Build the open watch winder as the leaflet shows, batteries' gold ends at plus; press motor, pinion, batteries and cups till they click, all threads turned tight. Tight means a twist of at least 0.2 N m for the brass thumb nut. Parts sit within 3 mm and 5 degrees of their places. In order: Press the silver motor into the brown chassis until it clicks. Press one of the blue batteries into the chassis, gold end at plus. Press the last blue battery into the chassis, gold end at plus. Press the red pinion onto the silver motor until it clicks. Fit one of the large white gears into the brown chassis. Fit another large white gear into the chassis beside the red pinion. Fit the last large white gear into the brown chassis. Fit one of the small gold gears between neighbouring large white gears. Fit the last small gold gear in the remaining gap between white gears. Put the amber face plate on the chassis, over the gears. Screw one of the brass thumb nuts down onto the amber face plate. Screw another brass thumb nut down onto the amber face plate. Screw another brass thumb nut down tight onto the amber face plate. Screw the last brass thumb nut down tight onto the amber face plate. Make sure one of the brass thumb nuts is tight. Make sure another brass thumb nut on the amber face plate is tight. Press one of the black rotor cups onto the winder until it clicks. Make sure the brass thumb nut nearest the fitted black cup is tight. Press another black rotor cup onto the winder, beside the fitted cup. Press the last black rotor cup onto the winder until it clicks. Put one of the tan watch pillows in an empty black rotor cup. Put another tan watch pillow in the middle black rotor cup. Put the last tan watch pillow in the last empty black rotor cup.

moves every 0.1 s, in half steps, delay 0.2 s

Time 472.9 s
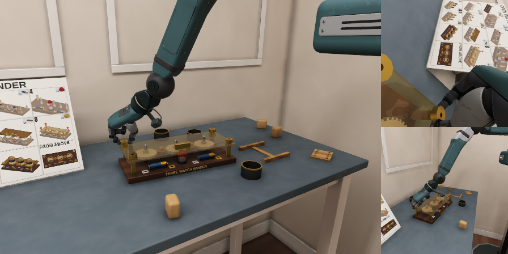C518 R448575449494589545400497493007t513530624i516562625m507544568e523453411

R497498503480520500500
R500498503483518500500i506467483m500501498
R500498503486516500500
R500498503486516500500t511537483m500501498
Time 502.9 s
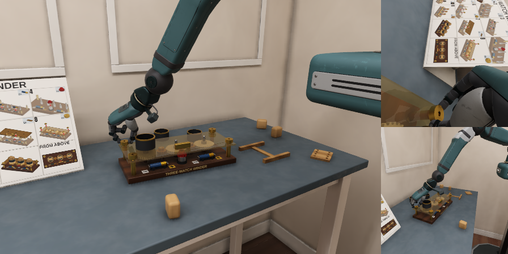C518 R449574449497593537400496502008t515531624i515565625m507543571e526454410

Rm500500497
Rm500500497
hold
Rm500500497
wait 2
R501504496494504500500m500501497
R501502496489510500500
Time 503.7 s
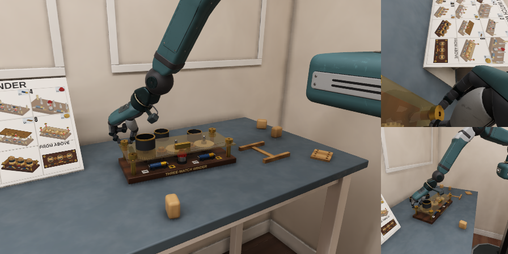C518 R449574449497593537400496502008t514531624i515565625m507543566e526454410

R501502499487514502500
R501502499486516500500
R501502499483518500500
R501502499480522503500
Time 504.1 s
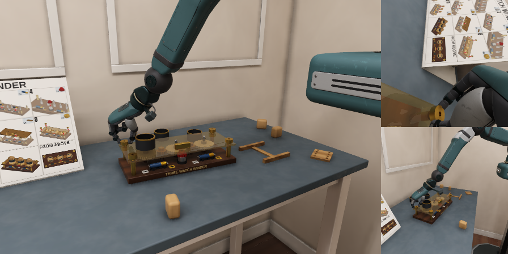C518 R449575449499595530401496511009t514531624i516565625m507544563e527454410

R503502500479524505500t505513496m500501500
R501502501482524505500
R501502501480526506500
R504502501480526506500t507514497i501485496
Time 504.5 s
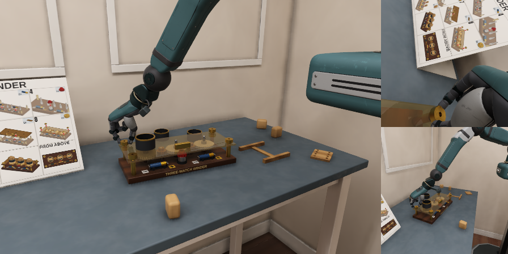C518 R449575449500599517404496527008t512531623i516564625m507545563e527455411

R503502500487518505500
hold
Rt508514496
hold
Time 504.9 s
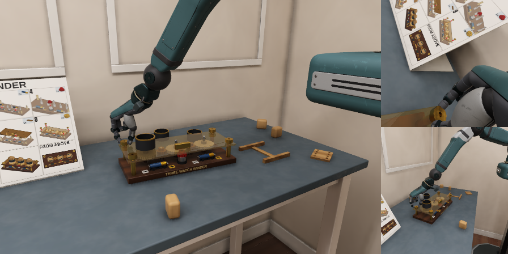C518 R449574449498600506409496541009t512531624i515564625m507545563e527455412

R503504500497504500500t509517494i503482494
R504504501490514504500t510528488i505472488
R504504501485522507500t510532485i506468484
R504502501483526509500t511533485i506466484
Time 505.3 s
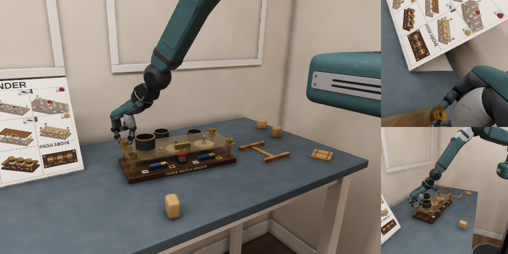C518 R449574449497600503411496545008t512532624i516564625m507545563e527455412

R504502501482526510500
R506504503483526512500
R506504503483526512500t512533485
R506504503483526515500
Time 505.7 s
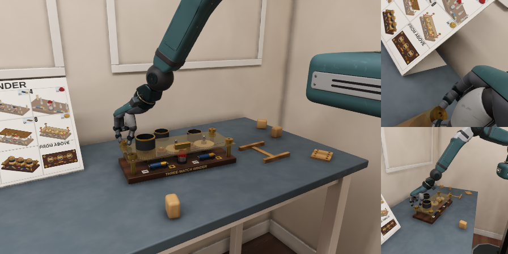C518 R449574449488599492421496561007t511532623i516564625m507545563e528455413

R509504503483526515500
R507504501488518510500
hold
Rt514533485
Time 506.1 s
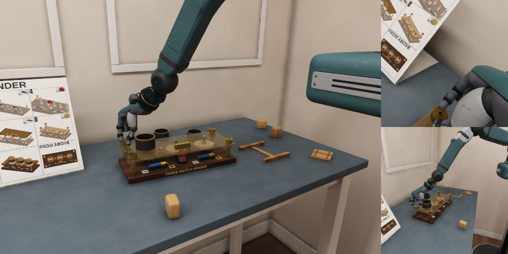C518 R449574449478596485432496574007t511533623i516564625m507545563e528455413

R504504501
R500500500500500500500
hold
Rt515533484i506467484
hold
Rt514529488i505471488
R501502501t506512496i501487496
R504504501t500499500i500501500
Rt500497500i501503500
Rt500495500i500504500
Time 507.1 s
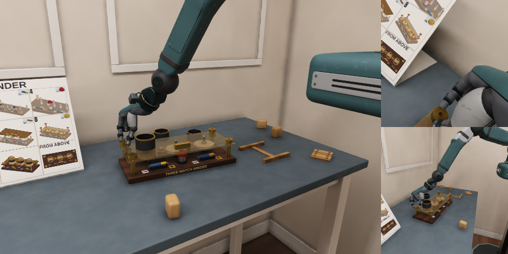C518 R449574449477596485433496574008t510532623i515566626m507545563e528455413

Rt503492501i500505500m500499504
Rt504493501m500498507
Rt504493501i500501500m500498507
Rt503494501m499499507
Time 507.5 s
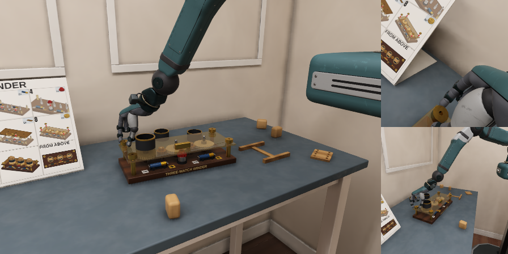C518 R449575449477596485433496574016t513527624i516571626m507544566e528455413

Rt502495501i499498500
hold
Ri500499500m500501502
hold
hold
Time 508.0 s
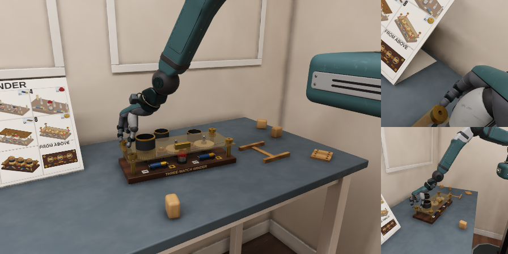C518 R449575449477596485433496574020t517522625i515570626m506543574e528455413

R500500500504494496500t499499500
R499500499511484491500
R497500500514478488500t498499500
R497498500514478488500t497500500
R497498500515478490500t496500500
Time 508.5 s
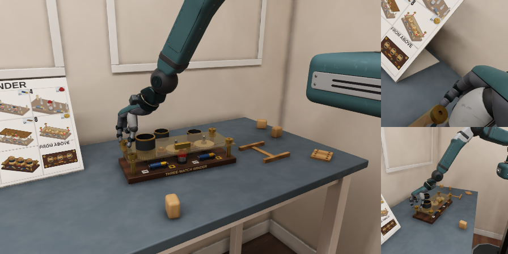C518 R449575449484598489426496567020t518522625i515570626m506544574e528455413

R497498497515478490500
R497500497514476488500t495500500
R497500497514478488500
R498500496508484494500t494499500
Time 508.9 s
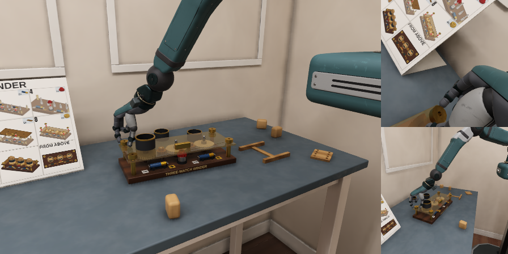C518 R449575450494600498415496553018t518524625i515570626m506544574e528455413

hold
R500498497500498500500
R500498497
Rt499503500i500495500
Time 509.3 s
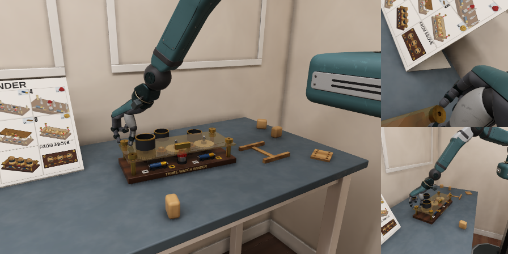C518 R449575450497600501412497547016t514525625i515570626m506544574e527455412

R498500496t501505500i500494500
R498500496t502506500i500494500
Rt502505500i500493500
Rt501504499i500494498
Rt503521493i504478492m500500498
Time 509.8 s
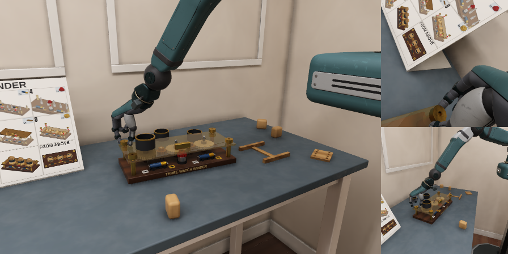C518 R449575450497600501412497547010t514529625i515566626m506544574e527455412

Rt505536483i507465482m500500497
Rt506542478i508460477
R499498499494508503500i507460477m500500497
R500498500487518507500t506541478i508459476m500500497
R501498501485522510500m500500497
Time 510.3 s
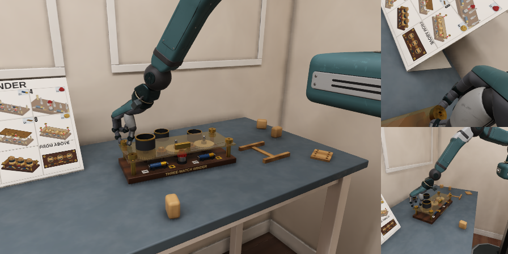C518 R449575450497600501412497548007t514532624i515563625m506544572e527455412

R501498501486524512500m500500497
R503498503486524512500
R503498503486524512500m500500497
R501498501489516509500
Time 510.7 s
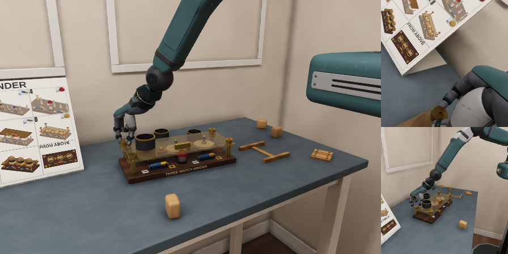C518 R449575449489599492422496562006t511532624i516564625m506544568e528455413

R501498501t512540479m500500497
hold
Rt514540479m500501497
hold
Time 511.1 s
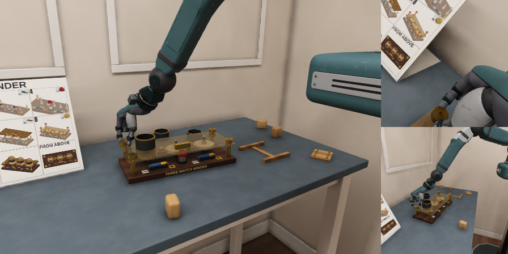C518 R449575449483598487428497569006t509533623i517563625m506544565e528455413

hold
hold
R500496503
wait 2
R503498503495510509500t514540478
R504498504490520513500
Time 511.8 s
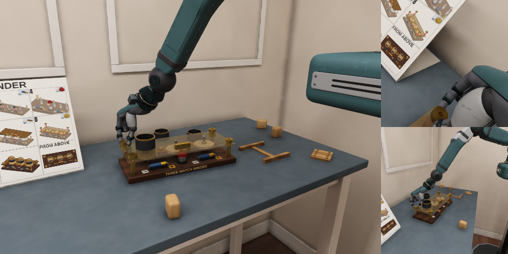C518 R449575449483598487428497569007t510533624i517563625m506545562e528455413

R503498503492514509500
hold
R502496504499502501500t516540478i507459476
hold
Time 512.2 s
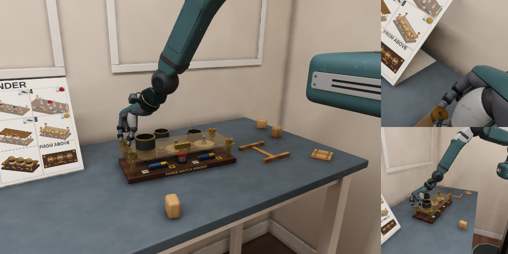C518 R449575449477596484434497575006t509533623i517564626m506545562e528455413

hold
R503498503496508507500
R504498504492516512500t518540478i508459477
R504498504493512510500
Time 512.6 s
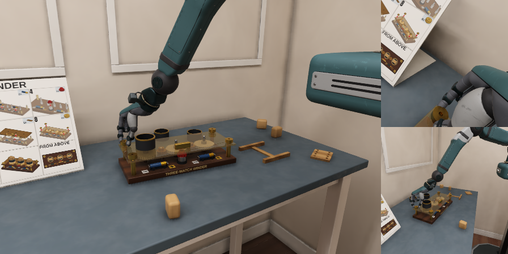C518 R449575449476596483435497576006t509533623i517563626m506545562e528455414

hold
hold
hold
Rt520540478i508459477
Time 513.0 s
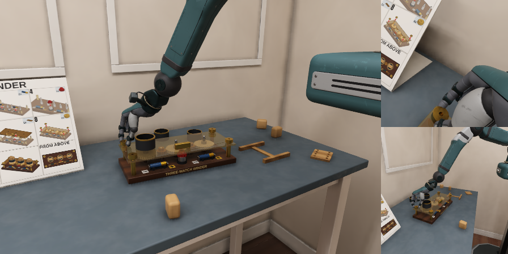C518 R449575449470594482440497580006t508533623i516564626m506545562e528455414

R503498506
R503498508500502500500
hold
R504498507t521540477
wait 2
R504498507495510509500
R506498508492516514500
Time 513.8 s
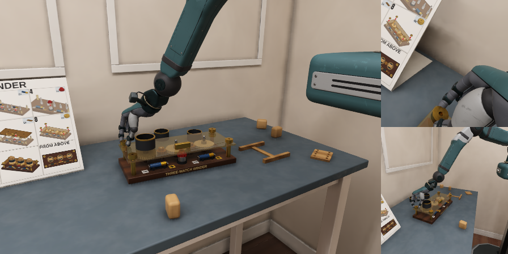C518 R449575449471594482440497580006t509533623i516564626m506545562e528455414

R504498507493512510500
Rt522540477i509459477
hold
hold
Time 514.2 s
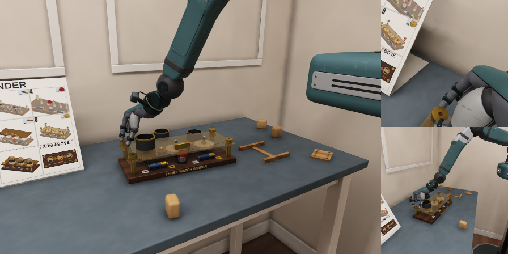C518 R449575449464591480446497584006t509533623i517564626m506545562e528455414

Rt513522492i503477491
Rt500501500i501500500
Rt500498500i501502500
Rt501497500i501504500
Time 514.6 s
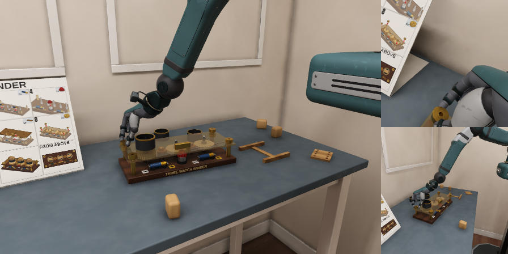C518 R449575449464591480446497584008t508532623i515564626m506545562e528455414

Rt503492500i500507500m500499503
Rt506492501m500499506
Rt507492501i499502500m500500507
Rt507494501m500500506
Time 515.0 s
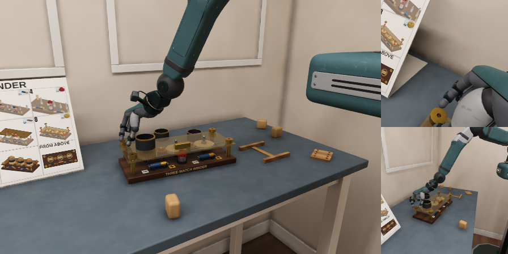C518 R449574450463591480446497584017t511526623i516571626m506544565e528455414

Rm500500505
Rt501501500m500500502
Rt498503500m500500502
Ri500499500m500500502
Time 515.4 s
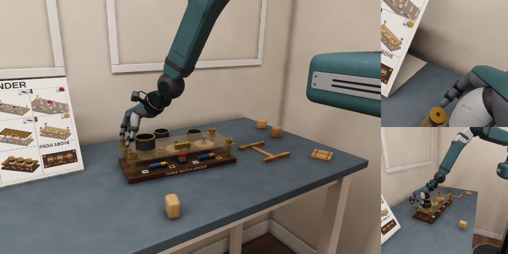C518 R449574450463591480447497584022t517520624i516571626m506544572e529455414

hold
hold
Rm500500501
R500502497
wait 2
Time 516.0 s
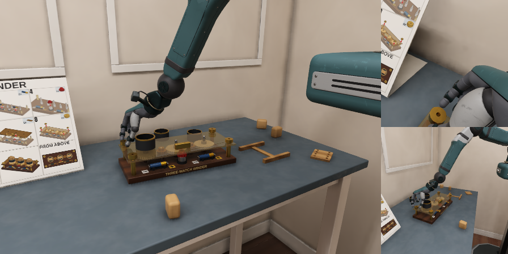C518 R449575450463591480446497584018t515523624i516570626m506544574e528455414

hold
R500484500
R497470500
R492464503
R487466507
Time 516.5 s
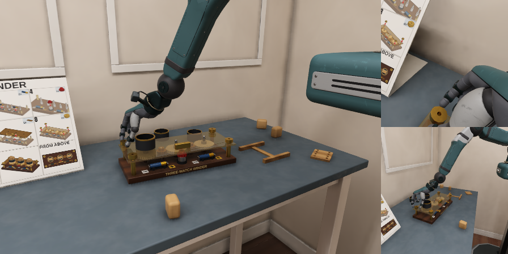C518 R449573450463591480446497584018t515523624i516570626m506544574e529453414

R492480506
hold
hold
hold
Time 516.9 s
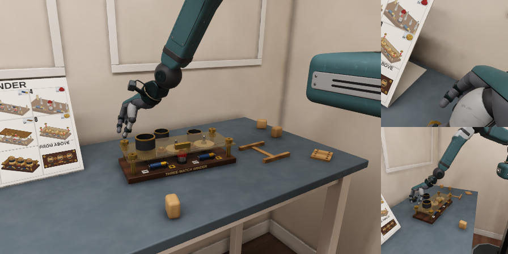C518 R447567451463591480446497584018t515523624i516570626m506544574e530450413

Rt500499500i500502500m500500501
Rt500492502i501511502m499500512
Rt500479502i502521501m498510532
Rt500470499i505528499m498539546
Rt500473497i506523497m501559538
Ri506516497m502547519
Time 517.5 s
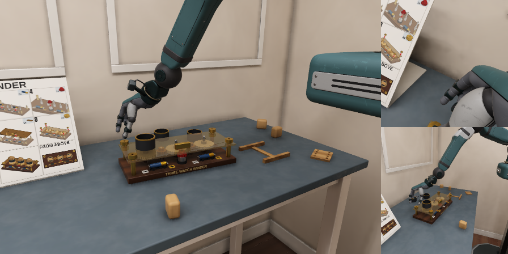C518 R447567451463591480446497584040t515510627i517585628m505547596e530450413

Rm502530503
hold
Rm500506500
R499490504t500515501i500488501m500488500
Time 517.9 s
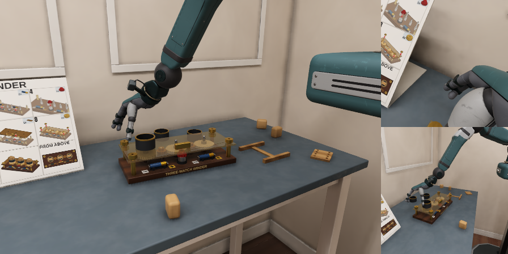C518 R447567451463591480446497584096t515489623i523606624m506602625e530450413

R496472513501500499500m500487500
R492472534504498496500t500513500i500487500m500488500
R487490563507498493500t500501500i500499500m500499500
R485508585510498490500t500507500i500496500m500495500
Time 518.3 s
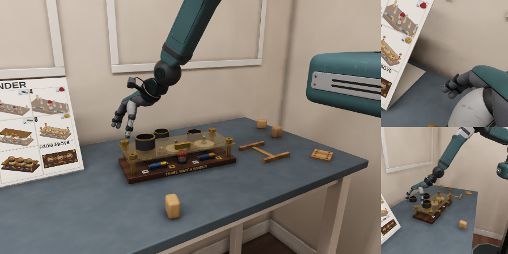C518 R447564453464591481446497584077t515502625i523595625m506594625e531449414

R485514597511496488500t500501500m500497500
R490512601510496487500
R493512601508496488500
R504512600510496490500
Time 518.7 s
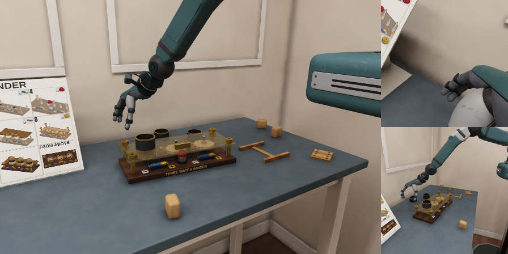C518 R444565471472595486443496582069t515506624i523590625m506590625e531460421

R518514597511496488500
R537514588510494487500
R558514575510494487500
R574516565508494486500
